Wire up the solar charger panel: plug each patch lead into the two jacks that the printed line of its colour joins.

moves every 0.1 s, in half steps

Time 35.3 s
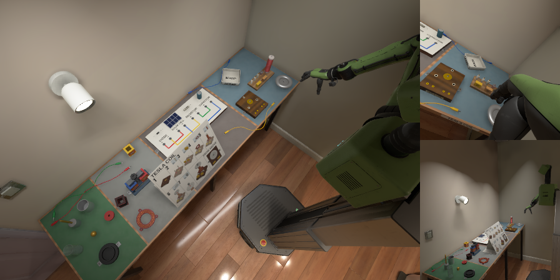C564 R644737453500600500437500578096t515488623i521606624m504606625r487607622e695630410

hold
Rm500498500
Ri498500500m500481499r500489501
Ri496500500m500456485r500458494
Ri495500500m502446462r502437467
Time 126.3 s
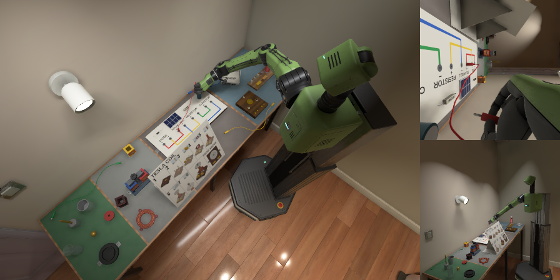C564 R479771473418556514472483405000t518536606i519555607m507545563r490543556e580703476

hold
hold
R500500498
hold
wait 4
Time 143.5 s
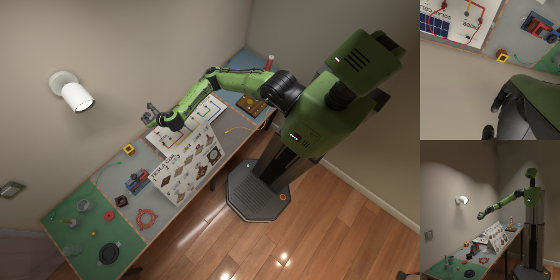C564 R427714396433498574463587469013t517527606i517567608m506543574r490540565e508691423

B498500490
B497500481
B496500472
R503500504 B495500464
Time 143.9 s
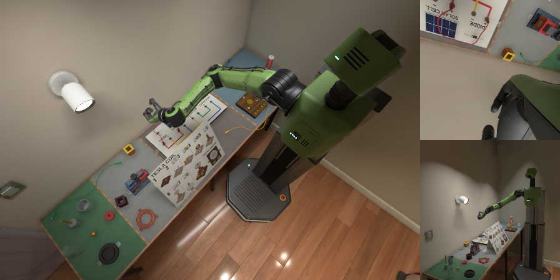C564 R429714405437498578461587471013t517527606i517567608m506543574r490540565e512692428

R501500503 B493500456
B492500449
B491500442
B490501436
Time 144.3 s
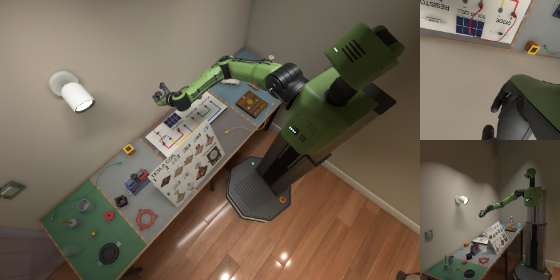C564 R440714431448498586457587477013t517527606i517567608m506543574r490540565e525691443

R501500502 B489501430
B488501426
R502498500500502500500 B488501422
B487501418
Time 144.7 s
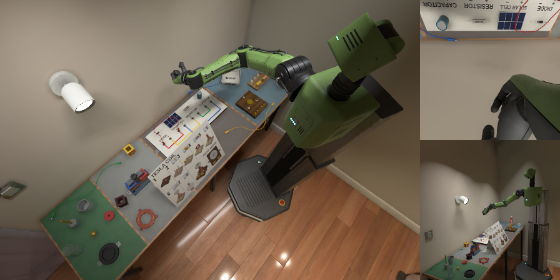C564 R463714467468498595453587486013t517527606i517567608m506543574r490540565e549691461

B487501415
R502500500 B486501413
R502500500 B486501412
B486501413
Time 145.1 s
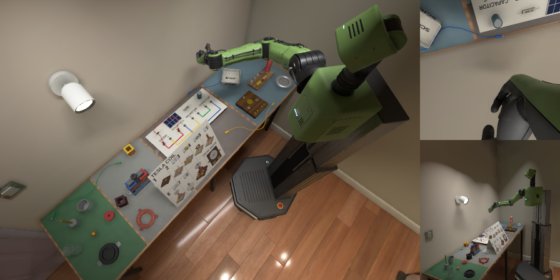C564 R499714502493498600452587498013t517527606i517567608m506543574r490540565e581691475

B487501413
B487501415
B487501418
B488501422
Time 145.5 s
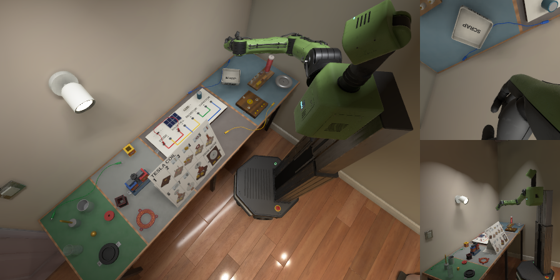C564 R542714527517498599453587510013t517527606i517567608m506543574r490540565e614691480

B489501426
B489501430
B490501437
R499498498 B491501444
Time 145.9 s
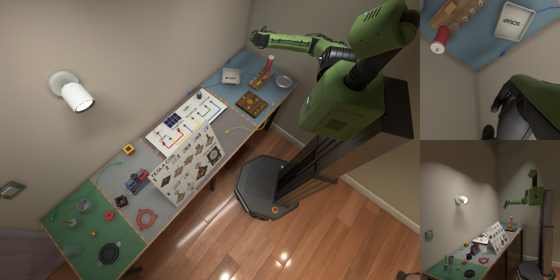C564 R582714539537498593456587520013t517527606i517567608m506543574r490540565e643691479

B492501451
B493501458
R496500498 B495501466
R496500498500498500500 B496501474
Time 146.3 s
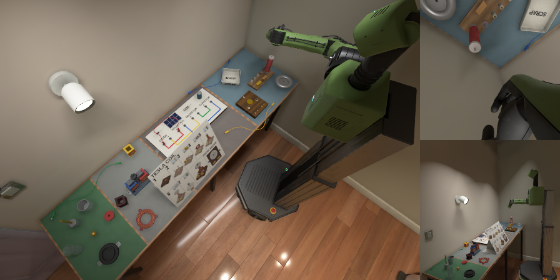C564 R607714542548498588458587525013t517527606i517567608m506543574r490540565e660692475

B497500482
R497498500 B499500491
hold
hold
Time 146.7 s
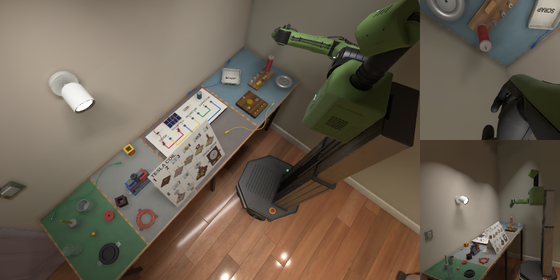C564 R613714542550498587459587526013t517527606i517567608m506543574r490540565e664691473

hold
hold
hold
R503516497493502493500
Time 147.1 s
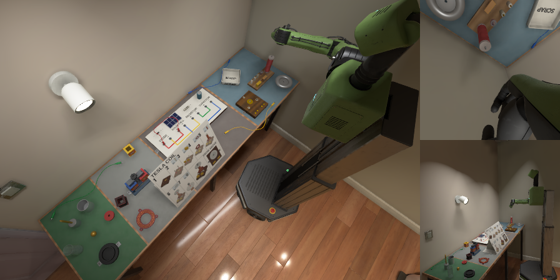C564 R613714542550498586459587526013t517527606i517567608m506543574r490540565e664691473

R503536494485504487500
R500550492476504481500
R499556487472504480500
R496558484470502479500
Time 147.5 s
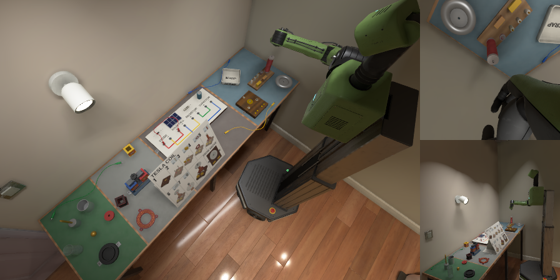C564 R613724541553505585470595513013t517527606i517567608m506543574r490540565e658700470

R496558482469500480500
R493556479469500480500
R490554479468498481500
R489552477468496481500
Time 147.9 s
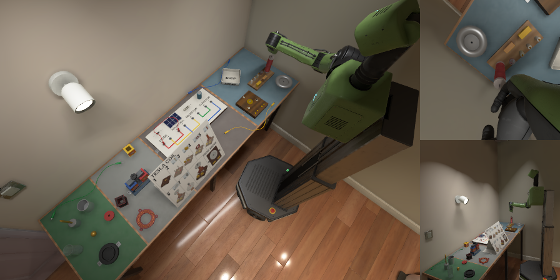C564 R612736537554516583485598492013t517527606i517567608m506543574r490540565e649707466

R489550474468496481500
R489550472466496483500
R486548472466494483500
R486546469468492484500
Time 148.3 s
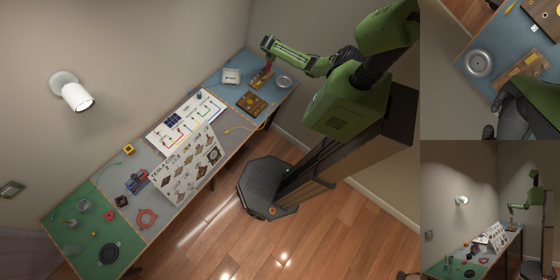C564 R610747531554528579498595468013t517527606i517567608m506543574r490540565e640712463

R486544469468492484500
R486544466466492486500
R486544466466490486500
R485544465468490487500
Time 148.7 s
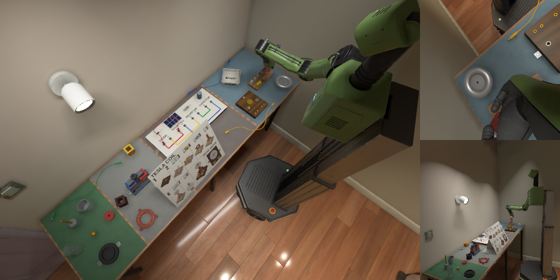C564 R607756524553541575511584447013t517527606i517567608m506543574r490540565e632715460

R485542465466490488500
R485542462466488488500
R483542460468488490500
R486544457468486490500
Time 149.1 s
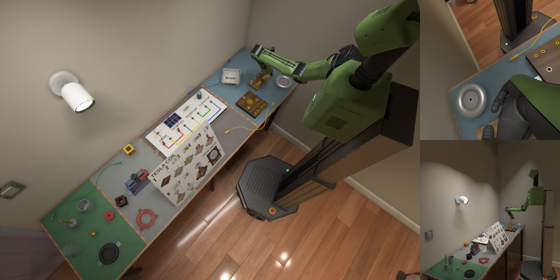C564 R604766516551554568522568430013t517527606i517567608m506543574r490540565e625716457

R486544455466486491500
R489546452466486491500
R489546449466486491500
R492548443466486491500
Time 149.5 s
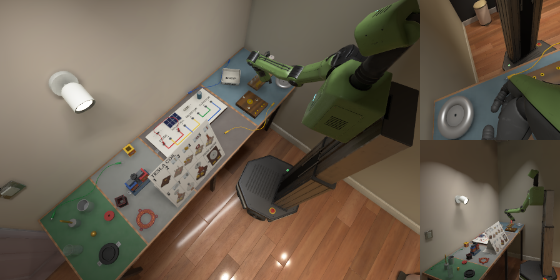C564 R602776506548566558534547419013t517527606i517567608m506543574r490540565e619718453

R496550439466486491500
R501552432466488491500
R502552428466488491500
R506552421466488491500
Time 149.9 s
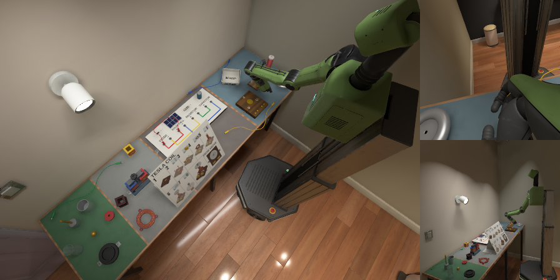C564 R602787492548575545544524414013t517527606i517567608m506543574r490540565e614720448

R511552417466488491500
R512548418469490491500
R512542424470490493500
R512532435476492493500
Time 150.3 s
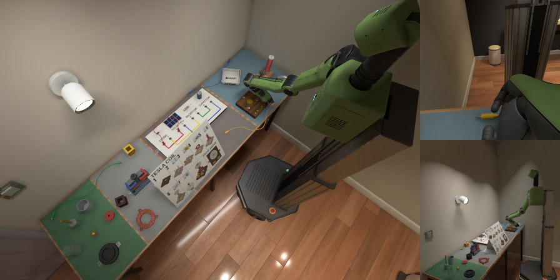C564 R605797474549581531552501415013t517527606i517567608m506543574r490540565e611722441

R509524449482494496500
R506514472
R501506490496500499500
hold
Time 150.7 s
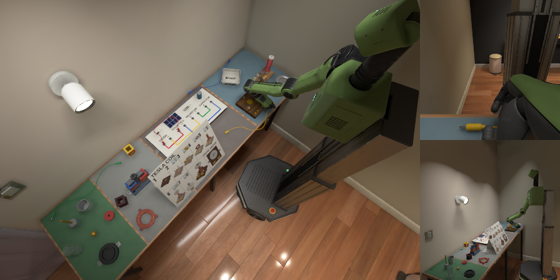C564 R606800467551582525554493416013t517527606i517567608m506543574r490540565e611724438

hold
R504504504501496504500
R511510506500492508500
R517514506500490508500
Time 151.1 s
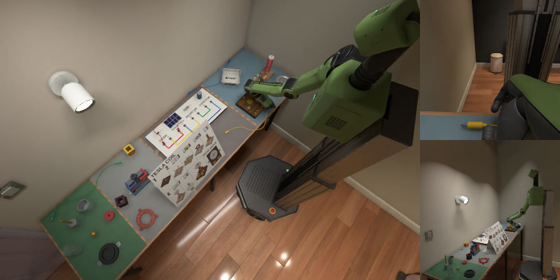C564 R607801468548584526557494418013t517527606i517567608m506543574r490540565e613724437

R518514507500490508500
R517514509500488511500
R515514507500488511500
R517516506500488508500
